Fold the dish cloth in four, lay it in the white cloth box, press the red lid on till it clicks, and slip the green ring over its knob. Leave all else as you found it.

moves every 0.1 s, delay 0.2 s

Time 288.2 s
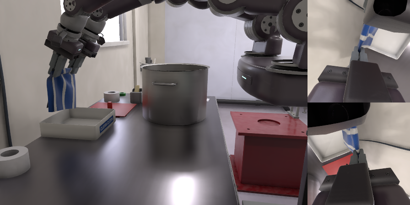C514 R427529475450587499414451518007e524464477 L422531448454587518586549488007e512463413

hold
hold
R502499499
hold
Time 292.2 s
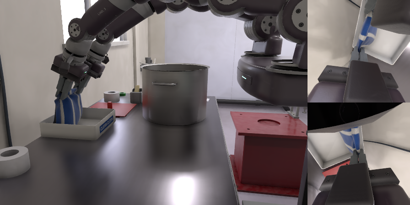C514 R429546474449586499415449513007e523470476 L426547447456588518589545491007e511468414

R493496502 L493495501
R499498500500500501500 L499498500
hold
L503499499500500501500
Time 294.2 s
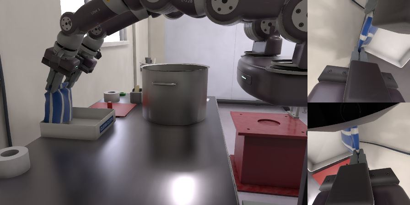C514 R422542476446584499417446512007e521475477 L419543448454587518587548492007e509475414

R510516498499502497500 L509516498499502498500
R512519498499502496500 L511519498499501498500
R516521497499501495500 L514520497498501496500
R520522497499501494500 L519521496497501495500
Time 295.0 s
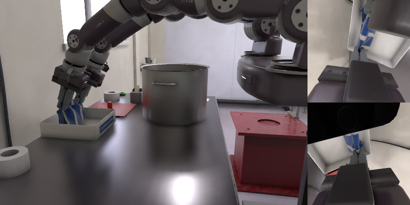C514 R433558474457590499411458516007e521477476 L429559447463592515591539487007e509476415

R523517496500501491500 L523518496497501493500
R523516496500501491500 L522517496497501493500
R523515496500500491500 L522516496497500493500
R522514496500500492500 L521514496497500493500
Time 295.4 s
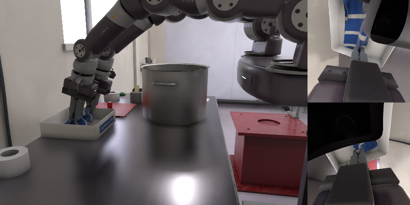C514 R443567472469595499406470517007e521478475 L438568445473596511595528484007e509476416

R519512496500501493500 L519512496498501494500
R516509497500501494500 L515510497498501495500
R510504498 L509505498
R504501499
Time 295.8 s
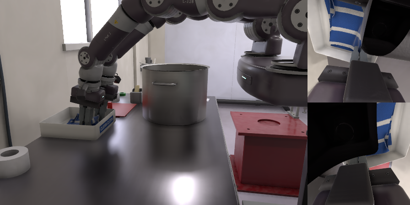C514 R451573471481598499404481518007e521479474 L447574444482598508597519483007e510477416

hold
hold
R501499500500500500515 L501498500500500500515
hold
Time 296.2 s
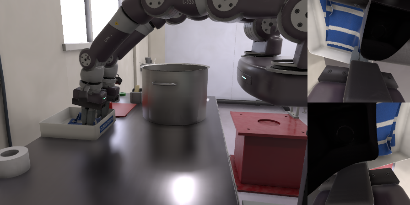C514 R453574470482598499403483518007e521479474 L448575443484598507597517482007e510478417

R500498501 L500498500
R499497501 L499498500
R499497500 L499497500
R499494500 L499494500
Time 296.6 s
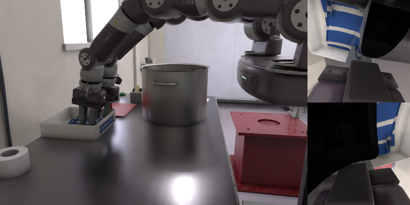C514 R452574471482598499403483518022e521480474 L447574444484598507597517482022e510478417

R500484500 L500483500
R500472500500500500528 L501472499
R502464502499501500500 L503464497500498500500
R502462506498504500500 L505461494501496499500
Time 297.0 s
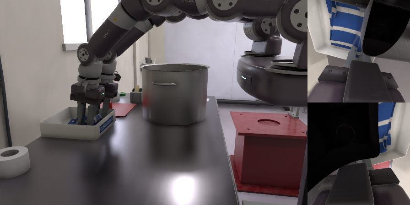C514 R451569471482598499403483518022e521478474 L446570444484598507597517483022e510476417

R503473516496509501500 L508469487501491499500
R504486525494513501500 L511481480502485499500
R505496528492515501500 L514490476502482498500
R505500529492516502500 L514494476502482498500
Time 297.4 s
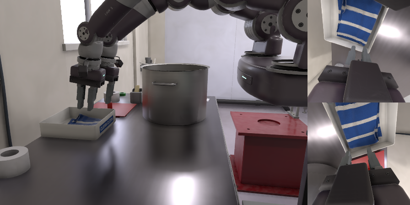C514 R452556476481598497406482528050e524467477 L449556440483598507598517493022e513464414

R505502529493516502500 L514495476502483498500
R506501529493516502500 L514494475502482498500
R506501529493516502500 L514495475501482498500
R505501529493516502500 L514495475501483498500
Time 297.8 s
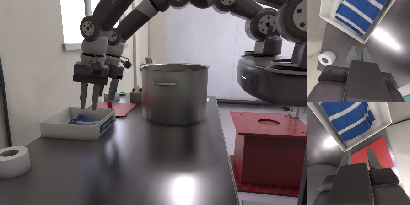C514 R454557489477597490416485552050e526465486 L455553429484598506597515520022e516454409

R505501530493516502500 L514495476502483499500
R505501530493516502500 L514495476502482499500
R505501529493516503500 L515495476502482498500
R505501529493516503500 L514495475502482498500
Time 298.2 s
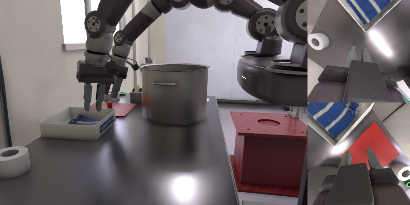C514 R455558502471595485431490572050e528465495 L460551419484599505588513545022e519447403

R505501528493515502500 L513495476502483498500
R504501526493514502500 L512495478501485499500
R503501520495511502500 L510496483501488499500
R503500513497507501500 L507498489501492499500
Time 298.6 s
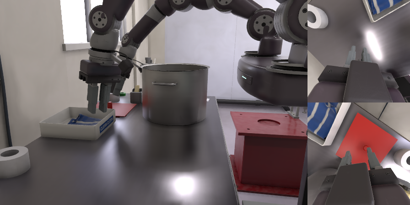C514 R457559514464592482450497587050e530466503 L466549409485599504573509567022e522442398

R502500505 L504499495
R501499501500501500500
R501499499 L501499499
hold
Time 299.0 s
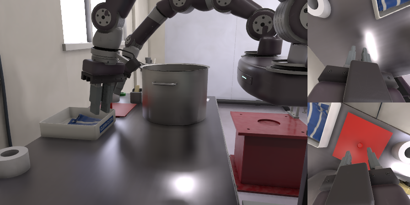C514 R457559519462591482458500591050e532467508 L469549405485599503566508574022e523440395

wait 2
R499504499
R496510498
R491518497
R488524497
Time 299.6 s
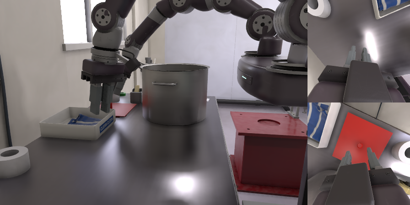C514 R457560519462591482458500591050e531468507 L469549405485599503567508574022e523440395

R490523497
R493518497
R494512497
R497509497
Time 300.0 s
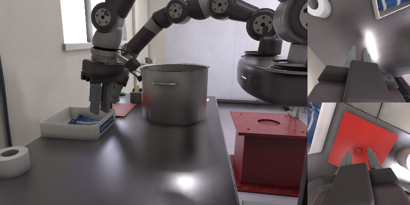C514 R452569518462591482458501591050e528478507 L468549405485599503567508574022e523440395

R499505498
hold
hold
R501498499501500500460
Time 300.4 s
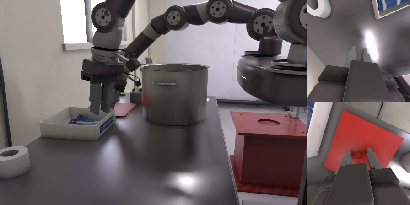C514 R450574517462591482458501591050e526484507 L469549405485599503567508574022e523440395

R501498499501500500460
R501499500500500500462
hold
hold
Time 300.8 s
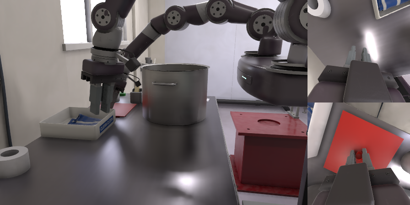C514 R450574517462591483458500591021e526483506 L469549405485599503567508574022e523440395

hold
R501490499
R501480499
R501467499
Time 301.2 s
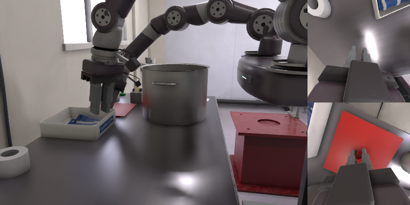C514 R450574517462591482458500591021e526484507 L469549405485599503567508574022e523440395

R500459496
R497458485
R493464473
R489475460
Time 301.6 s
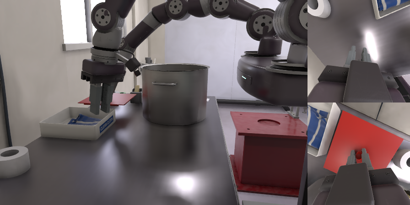C514 R450560516461591483458500591021e528474506 L469549405485599503567508574022e523440395

R487486452
R486491448
R487493447
R487493448
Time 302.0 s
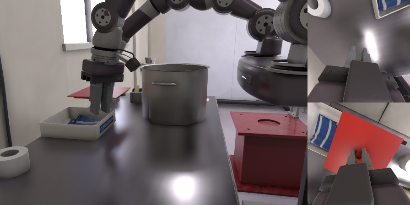C514 R445551498462591483458500591021e527466496 L469549405485599503567508574022e523440395

R487493448500499501500
R487493448
R487497450
R490508460
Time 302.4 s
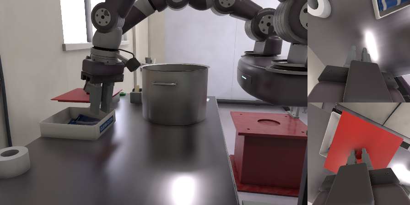C514 R439548475462591483458500591021e524466484 L469549405485599503567508574022e523440395

R493520472
R497523486
R500519497
R502511502
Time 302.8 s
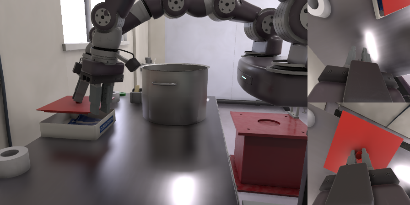C514 R434554459462591483458500591021e521474474 L469549405485599503567508574022e523440395

hold
hold
hold
hold
hold
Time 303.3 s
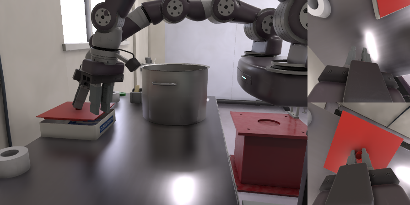C514 R434558459462591482458500591021e520479473 L469549405485599503567508574022e523440395

hold
R502498501 L501499500
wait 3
R504500503501500498500
R507502505502500497500
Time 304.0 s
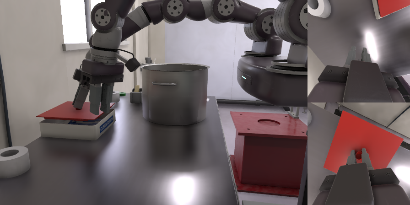C514 R434558459462591482458500591021e520478474 L468549405485599503567508574022e523440395

R506505504502501498500
R504506502
R501504499
R499501498
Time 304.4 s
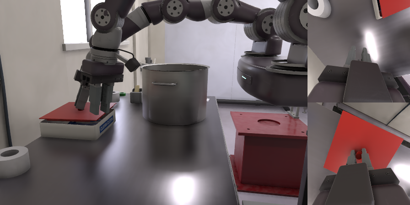C514 R436560461464592485458499591021e520479474 L468549405485599503567508574022e523440395

R498499497
R497499497
R498499498
R499500499499500501500
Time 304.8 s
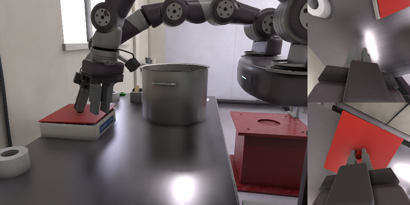C514 R435561460465592485458499591021e520481473 L468549405485599503567508574022e523440395

R500500500499500502500
R501501500499500502500
R502501501
R503501501499500501500
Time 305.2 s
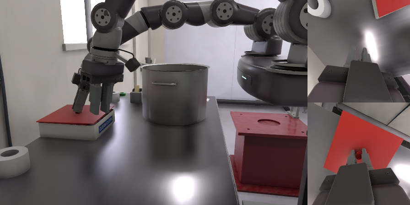C514 R434561459463592484458499591021e519483473 L468549405485599503567508574022e523440395

R503501501
R503501501
R503501501500500500500
hold
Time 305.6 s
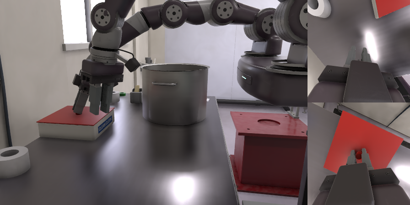C514 R434563459462591483458500591021e520482473 L468549405485599503567508574022e523440395

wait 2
R502503500
R501505500
R501507500
R500510500
